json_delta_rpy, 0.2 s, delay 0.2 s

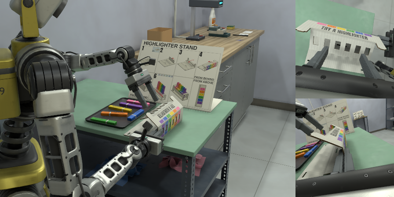R 455 14 888, 79 62 0, 62 -79 -4, 2. L 480 144 960, 33 -42 -85, -79 -61 0, 80. Base. Camera -81 -1064 1434, 39 86 -33, 91 -41 1

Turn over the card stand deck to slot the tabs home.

{"right": {"grip": 0.00}}
